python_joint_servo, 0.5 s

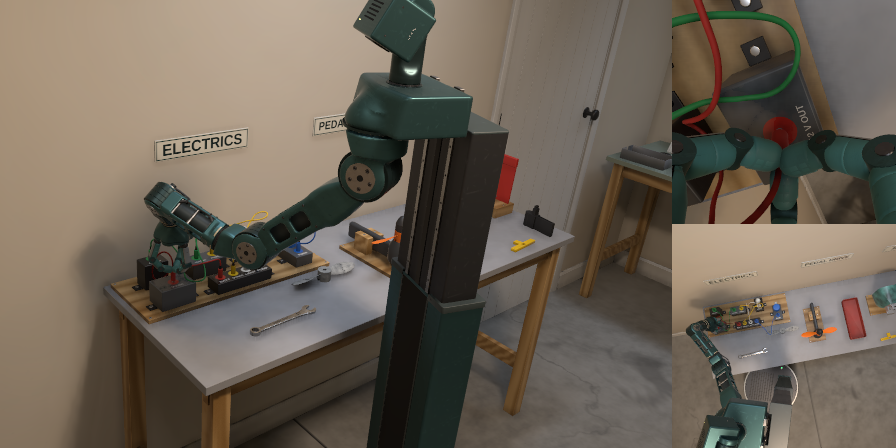R joints 48 41 68 -39 -95 -112, 381 -438 904, 0 -1 -100, 56 83 -1, 2, tips 0 -10 137, 5 3 135, -10 6 137. Torso joints 688. Base. Camera 687 1133 1773, -39 -82 -41, -91 39 9
arm.servo_j([0.837, 0.707, 1.180, -0.680, -1.652, -1.954])
arm.gripper.move(0.002)
arm.move_thumb(0.000, -0.010, 0.137)
arm.move_index(0.005, 0.003, 0.135)
arm.move_middle(-0.010, 0.006, 0.137)
torso.move(0.688)
base.move(0.000, 0.000, 0.000)

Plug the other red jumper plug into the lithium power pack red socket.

arm.servo_j([0.842, 0.708, 1.125, -0.676, -1.616, -1.929])
arm.gripper.move(0.000)
arm.move_thumb(0.000, 0.001, 0.128)
arm.move_index(-0.006, -0.003, 0.125)
arm.move_middle(0.006, -0.003, 0.124)
